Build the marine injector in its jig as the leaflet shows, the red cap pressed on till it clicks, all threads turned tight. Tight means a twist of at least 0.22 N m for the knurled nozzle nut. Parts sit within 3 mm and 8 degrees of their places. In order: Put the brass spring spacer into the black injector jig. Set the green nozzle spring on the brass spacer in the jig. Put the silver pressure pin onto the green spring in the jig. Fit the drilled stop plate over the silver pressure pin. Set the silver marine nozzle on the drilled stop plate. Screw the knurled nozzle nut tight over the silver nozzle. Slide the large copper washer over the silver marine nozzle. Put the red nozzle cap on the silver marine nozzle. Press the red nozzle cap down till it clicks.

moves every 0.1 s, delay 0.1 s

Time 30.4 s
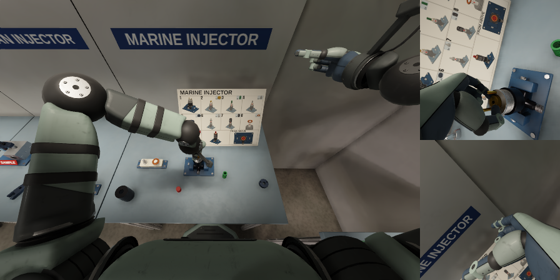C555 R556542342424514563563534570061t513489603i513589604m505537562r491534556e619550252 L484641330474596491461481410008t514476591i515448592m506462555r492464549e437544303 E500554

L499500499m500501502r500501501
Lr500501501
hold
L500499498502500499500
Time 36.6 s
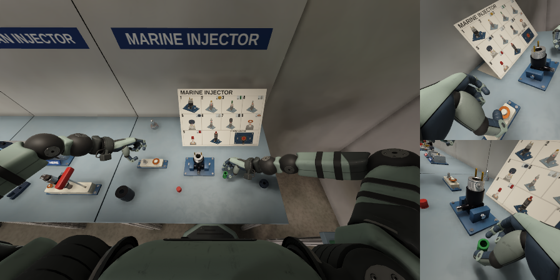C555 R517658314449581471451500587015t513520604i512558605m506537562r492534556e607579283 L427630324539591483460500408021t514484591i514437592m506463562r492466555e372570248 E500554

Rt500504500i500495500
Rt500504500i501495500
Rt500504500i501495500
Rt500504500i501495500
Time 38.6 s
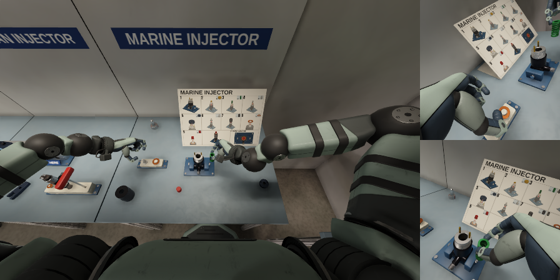C555 R497624322442582504507500600008t513525604i513552605m506538552r492535548e585551297 L427630324539591483460500408021t514484591i514437592m506463562r492466555e372570248 E500554

R473486510500517500500t502512497r500501499
R476493509500515500500
R480501507500511501500
R486507505500506501500
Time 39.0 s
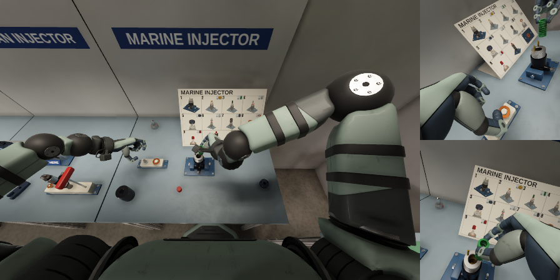C555 R488622327444581514525500597008t513525605i513552605m506538552r492536547e560542301 L428631324539591483460501408021t514484591i514437592m506463562r492466555e373570248 E500554

R494507502500503500500
hold
hold
hold
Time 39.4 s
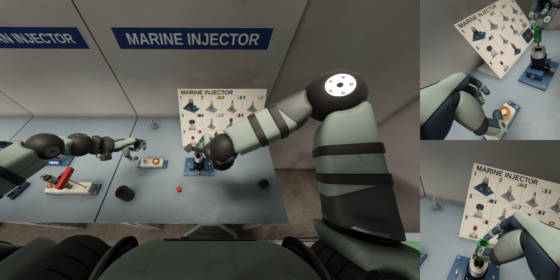C555 R487624327444582515527500596008t514525605i513552605m506538552r492536547e555543302 L427630324539591483460500408021t514484591i514437592m506463562r492466555e373570248 E500554

hold
hold
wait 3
R502504498
R503508498
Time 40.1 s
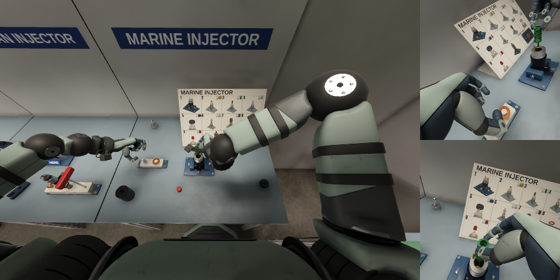C555 R487624327444582515527500596008t514525605i513552605m506538552r492536547e555543302 L427630324539591483460500408021t514484591i514437592m506463562r492466555e373570248 E500554

R503512498
R501514499e499515506
R501516499
R501515499
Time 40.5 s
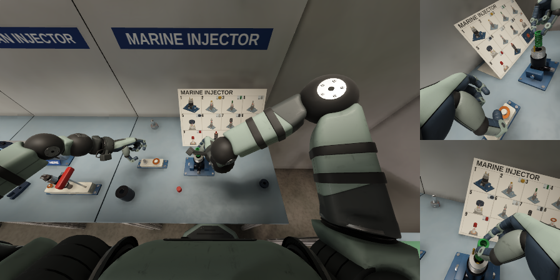C555 R487629327444582515527500596008t514525605i513552605m506538552r492536547e554548304 L427630324539591483460500408021t514484591i514437591m506463562r492466555e373570248 E500554

R501515499
R501516498
R501515499
R501513499
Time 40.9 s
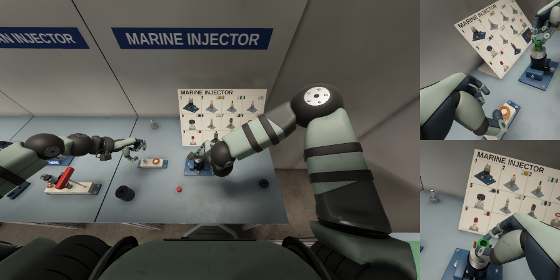C555 R487636327444582515527500596008t514525605i513552605m506538552r492536547e553553306 L427630324539591483460500408021t514484591i514437592m506463562r492466555e373570248 E500554

R501507499
R501502498
hold
hold
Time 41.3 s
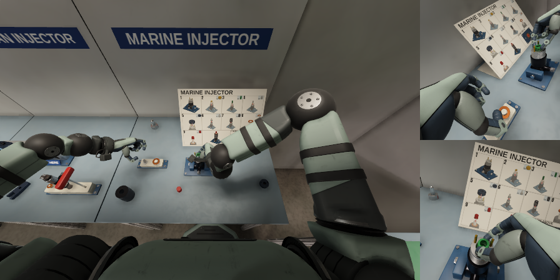C555 R487639327444582515527500596008t514525605i513552605m506538552r492536547e553555306 L427630324539591483460500408021t514484591i514437592m506463562r492466555e373570248 E500554

R501499499
Lt500501503i499497504
Lt500508510i498489511
Lt501518513i499480512
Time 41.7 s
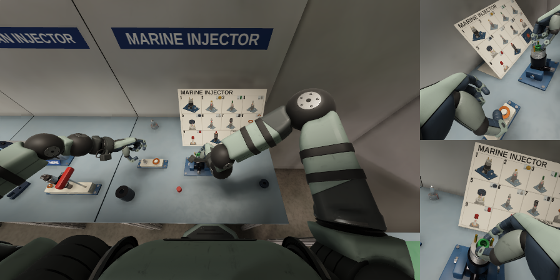C555 R487639327444582515527500596008t514525605i513552605m506538552r492536547e553555306 L427630324539591483460500408026t514486595i512433597m506463562r492466555e373570248 E500554

Lt501523509i500479507
hold
Lt499509499i501495499
Lt498504499
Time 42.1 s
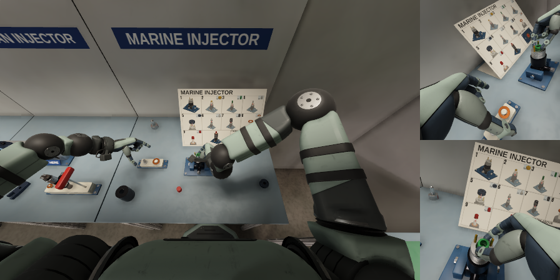C555 R487639327444582515527500596008t514525605i513552605m506538552r492536547e553555306 L427630324539591483460500408058t514508604i512412604m506463562r492466555e373570248 E500554

hold
hold
hold
Rt500509498i501492498 L497504500500496499500t500498500i500501500
R501498499t500503499i500497499 L493509502499492498500t500495501i500505500
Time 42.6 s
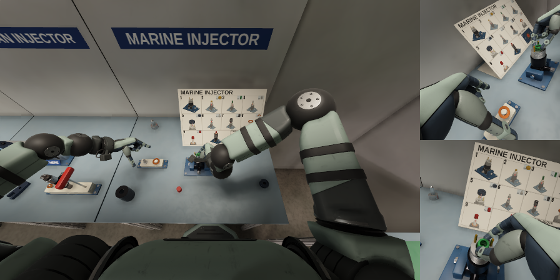C555 R487639327444582515527500596008t513525605i513552605m506538552r492536547e553555306 L427630324539591484460501408059t512511603i513415605m506463562r492466555e373570247 E500554

Rt500499500i500500499 L489514503499489496500t500492501i500507500
R502498498i500501500 L487517505500488495500t500490501i500507499
R512495496501498500500t500499500 L485520505500486494500t500489500
R524491493501496500500i500501500 L485520506499485494500t500489500i500506499
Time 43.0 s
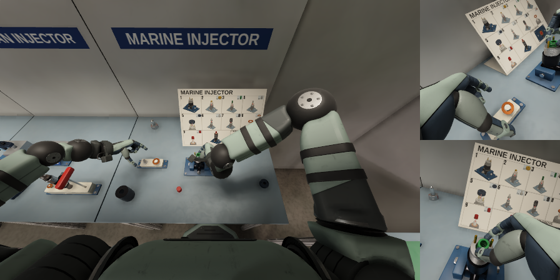C555 R489638326444582515526500597011t513523605i513554605m506538552r492536547e556554306 L422638327548587491478502402042t513499605i513426606m506463562r492466555e373574244 E500554

R538492490500493500500t500497500i500503500m500500501r500499501e560495490 L485520505499485494500t500489500i500508500
R547496488499490500500t500494500i500507500m500499504r500499504 L486519505500485494500t500489500i500510500
R549503488499489500500t500491500i500510500m500500505r500499504e584510472 L488518504500487495500t500491500i500505500
R546509488500488500500t500490500i500511500m500500505r500499505e571511467 L489515503500489496500t500498500i500504500
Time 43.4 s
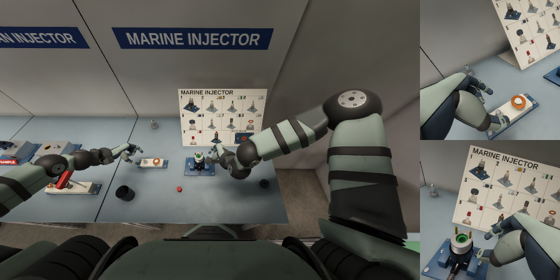C555 R506637322443582507514501599019t513518605i513560605m506537556r492535550e584554298 L415647330556583501499501400024t513486604i513435605m506463562r492466555e372576243 E500554

R545513489500486500500t500489500i500511500m500500505r500499505e566518460 L490512503499491497500t500498500
R546515489501485500500t500489500i500511500 L492509502500493497500i500503500
R548518489501484500500t500490500i500510500m500499503 L496505501500495498500t500501500i500501500
R550519489501484500500i500506500r500500501 L499501499t500499500
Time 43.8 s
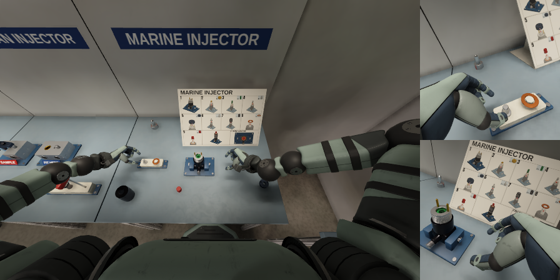C555 R525643317443582496494501600038t513505605i513574605m506537561r492534555e610562279 L412651331560580506510501400022t513485604i513438605m506463562r492466555e372575245 E500554

R550518488500485500500
R549519488500485500500
R548519488500484500500
R548519488500484500500
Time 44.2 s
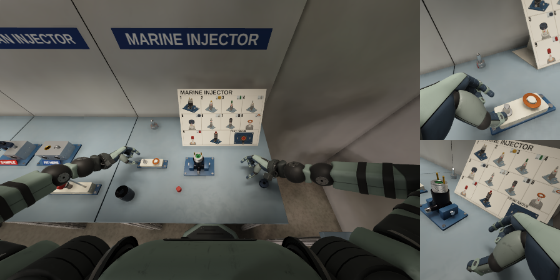C555 R543650313444582486475500597043t513501605i513577605m506537562r492534555e620567262 L411651332560580507510501401021t513484605i513438605m506463562r492466555e372576245 E500554

R545517489499486500500m499500501e508506480
R541515490499487500500e504505489
R534512491500489500500
R525509493500492500500
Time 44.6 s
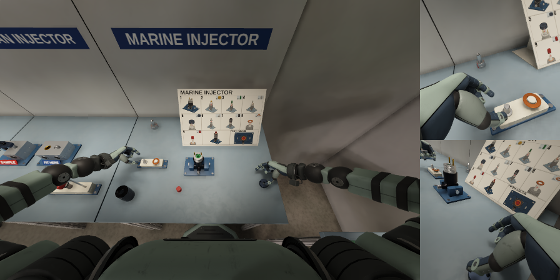C555 R561658308448581474456500590043t513501605i513577605m505537562r492534555e623569255 L411651332560580506510501401021t513484605i513438605m506463562r492466555e372575245 E500554

R514505496
R505502498500498499500
hold
hold
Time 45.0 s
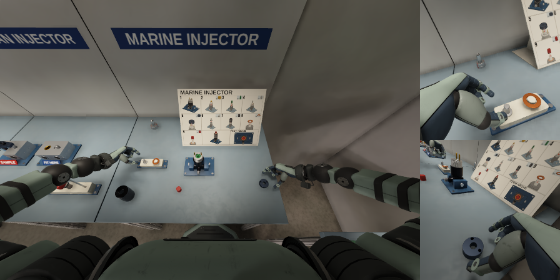C555 R567660307450582471451500587043t513501605i513577605m505537563r492534555e623569256 L411651332560580506510501401021t513484604i513438605m506463562r492466555e372575245 E500554

R500499499
hold
L502502499t500498500i500503500
L507509500t500495500i500505500
L511515500i500505500
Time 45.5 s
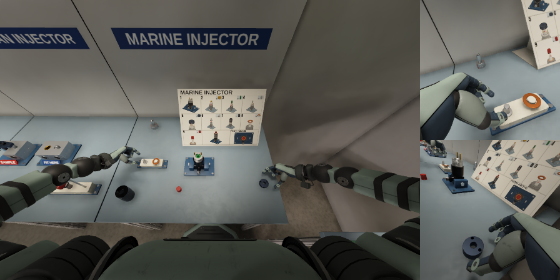C555 R567660307450582471451500587043t513501605i513577605m505537563r492534555e623569256 L412652332559580507510501401019t513483605i513439605m506463562r492466555e372575247 E500554

L512515500t500495500i500505500e505497519
L509511500500500501500t500496500i500505500e504500515
L505506500t500496500i500505500e503500508
L502501499t500496500i500506500e502500504
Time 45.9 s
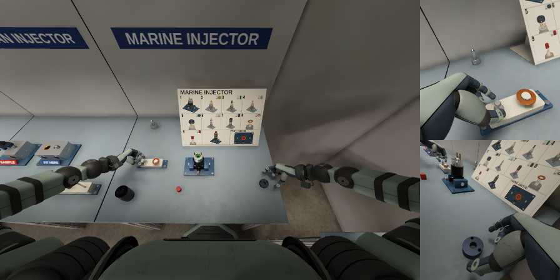C555 R567659307450582471451500587043t513501605i513577605m505537563r492534555e623569255 L416657332559581506510500400011t513478605i513445606m506463562r492466555e373574253 E500554

Lt500496500i500506500e501500501
Lt500495500i501506500
Lt500495500i501506500
Li500502500
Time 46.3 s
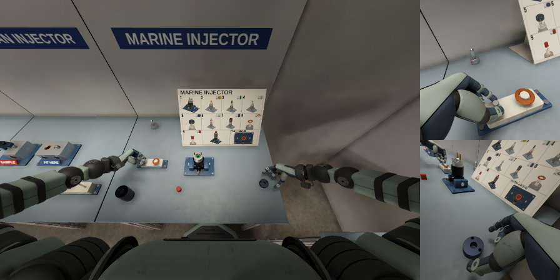C555 R567660307450582471451500587043t513501605i513577605m505537563r492534555e623569256 L416658332559581506510501400003t513473605i513451606m506463562r492466555e373574253 E500554

Lt500496499i501505498
Lt500491497i501509496m500500498r500500498
Lt501488496i502513495m500500497
Lr500500497
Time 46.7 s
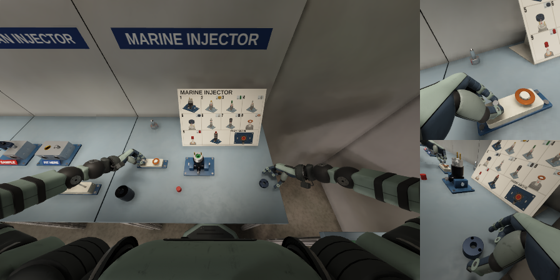C555 R567660307450582471451500587043t513501605i513577605m505537563r492534555e623569256 L416658332559581506510501400002t513472605i513453605m506463561r492466554e373574253 E500554

L500496499t501488496m500500497
L500487499500501500500r500500498
L504478499m500500497r500500498
L516472498500501500500
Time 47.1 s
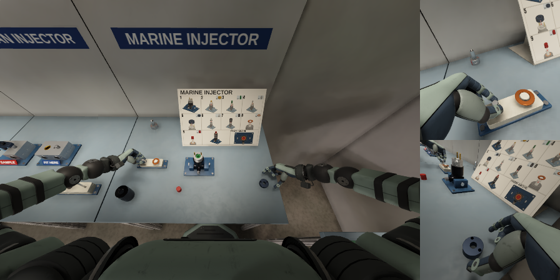C555 R567660307450582471451500587043t513501605i513577605m505537563r492534555e623569255 L417653332559581506509501400001t513472604i513453606m506463557r492466551e373574249 E500554

L529472498500501500500i502513495m500500497r500500498
L539473498500502500500
L544475498m500500498r500499498
L546476497500502500500
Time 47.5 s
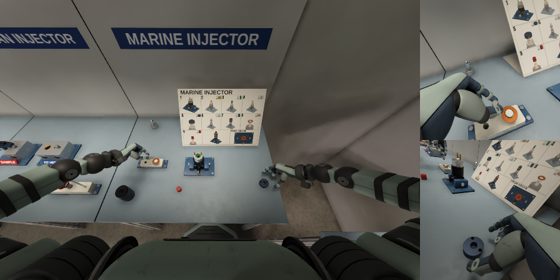C555 R567660307450582471451500587043t513501605i513577605m505537563r492534555e623569256 L430643332559581505507500400001t513472604i513453606m506463555r492466549e373572250 E500554

L546476497500503500500
L546475497500503500500m500499499r500499499
L546476497501502500500e511482529
L546477497501502500500
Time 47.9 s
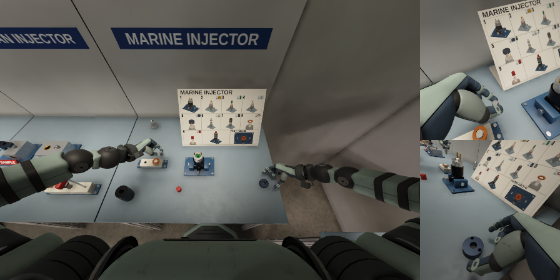C555 R567660307450582471451500587043t513501605i513577605m505537563r492534555e623569255 L449633331559581503504500400001t513472604i513453606m506463554r492465548e376564261 E500554

L547479497500502499500
L548480497500502499500
L547485497500502500500
L543491497500502500500
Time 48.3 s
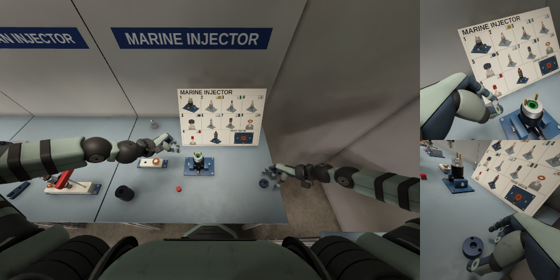C555 R567659307450582471451500587043t513501605i513577605m505537563r492534555e622569255 L471624330559581501501501400001t513472604i513453606m506462553r492464548e387554276 E500554

L537498497500502500500
L526504498e522499524
L516507498
L507505498
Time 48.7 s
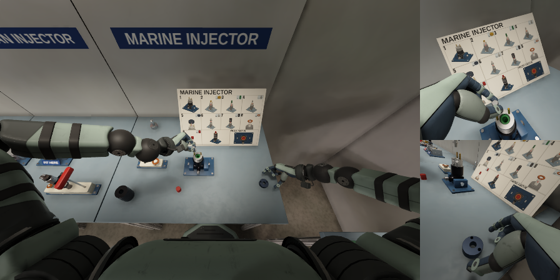C555 R566660307450582471451500587043t513501605i513577605m505537563r492534555e622569255 L483625329559581500499501400001t513472604i513453606m506462553r492464548e396552287 E500554

hold
hold
hold
hold
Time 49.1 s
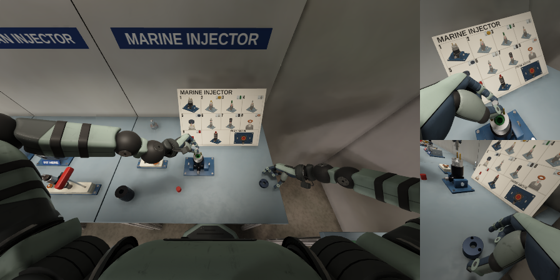C555 R567660307450582471451500587043t513501605i513577605m505537563r492534555e622569255 L484626329559581500499501400001t513472604i513453606m506462553r492464548e397552288 E500554

hold
L497500499
hold
hold
hold
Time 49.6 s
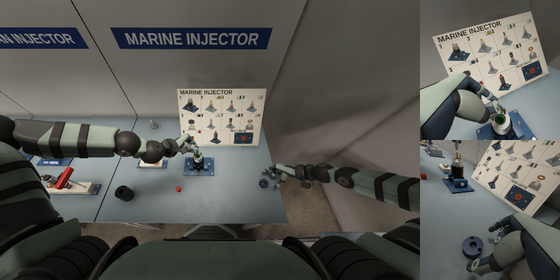C555 R567660307450582471451500587043t513501605i513577605m505537563r492534555e622569255 L484626329559581500499501400001t513472604i513453606m506462553r492464548e397552287 E500554

L501503499
L502508499500500501500t502488496m500500499r500499499
L501512499
L499513500500500501500
L499513499
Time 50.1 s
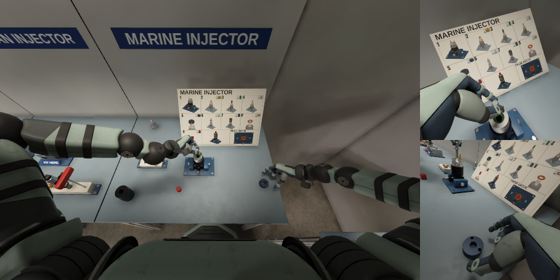C555 R567660307450582471451500587043t513501605i513577605m505537563r492534555e622569255 L484631329558581500499501400001t513472604i513453606m506462552r492463547e398555289 E500554

L499513498
L499513499
L499511499
L499506499
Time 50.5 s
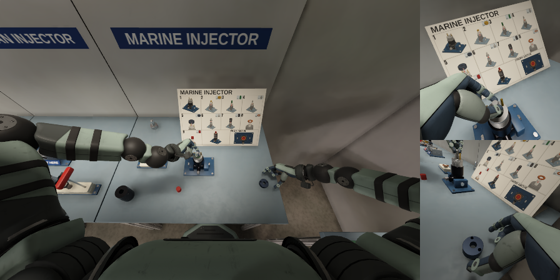C555 R567660307450582471451500587043t513501605i513577605m505537563r492534555e622569255 L484636329558582500499501400001t513472604i513453606m506462552r492463547e398559291 E500554

hold
L499500499
hold
hold
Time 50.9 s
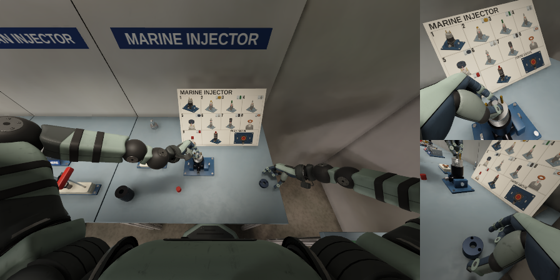C555 R567660307450582471451500587043t513501605i513577605m505537563r492534555e622569255 L484637329558582500499501400001t513472604i513453606m506462552r492463547e398559291 E500554

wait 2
R498500498t500499500 Lt502489497i502511496
R494507497t500503500i500497500 Lt501495498i501506498
R490513495499500501500i500496500 L500500499t499500500i499500500
R489515494t500504500i500496500 L500499499t500501500i500499500
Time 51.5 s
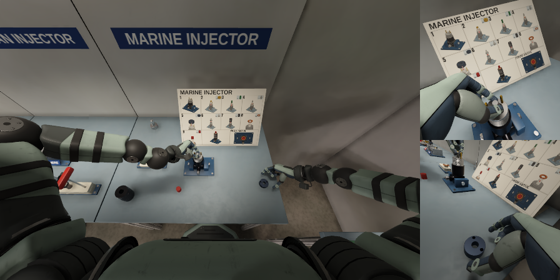C555 R564663306449581471451501587039t513503605i513574605m505537563r492534555e621570258 L484637329558582500499501400003t513473605i513452606m506462552r492463547e399559291 E500554

R490512495500500500500t500503500i500496500 L497497499
R494507497t500503500i500496500 L487493499500497500500i500499500
R497502498t500503500i500496500 L475490501500494500500t500501500i500499500
Rt500503500i500495500 L464491507500489500500t500505499i499494499m500500501r500500501
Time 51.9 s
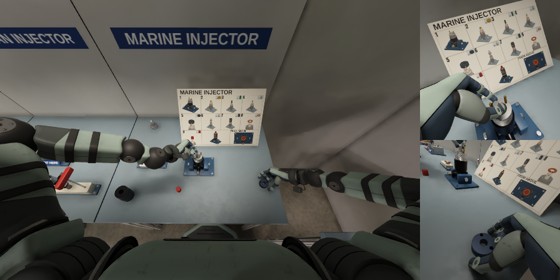C555 R562666305450581471451501587033t513507605i513569605m505537563r492534555e620571261 L477634330558582503505501400005t513474605i513451606m506462552r492463547e395558287 E500554

Rt500503500i500495500 L457494514499485500500t500508500i499489499m500501504r500501504
Rt500503500i500495500 L456502523499481500500t500511500i500488500r500503505
Rt500504500i500495500 L459509530500478501500t500511500i500488500m499501506r500502506e496505497
Rt500504500i500495500 L462514534500477501500t500512500i500489500m499500505
